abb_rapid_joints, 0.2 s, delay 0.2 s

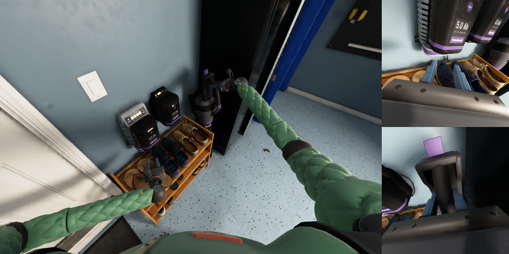R joints 42 29 -32 68 -96 42 -48, 1049 -243 474, 65 64 -41, 71 -71 0, 35. L joints 19 43 -77 113 -52 -82 -76, 584 184 282, 95 21 -21, 22 -98 1, 40. Torso joints 790. Camera 142 -7 1086, 65 -5 -76, -8 -100 0
T_ROB_R: MoveAbsJ [42.0,28.6,-32.2,68.4,-95.7,41.8,-48.0], vmax, fine, tool0;
T_ROB_R: g_MoveTo 34.9;
T_ROB_L: MoveAbsJ [18.6,43.0,-76.8,112.6,-52.1,-81.7,-76.4], vmax, fine, tool0;
T_ROB_L: g_MoveTo 39.8;
Set_torso [790.1];

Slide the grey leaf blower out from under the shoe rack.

T_ROB_R: MoveAbsJ [37.9,31.5,-29.7,73.0,-92.6,40.6,-49.9], vmax, fine, tool0;
T_ROB_R: g_MoveTo 0.0;
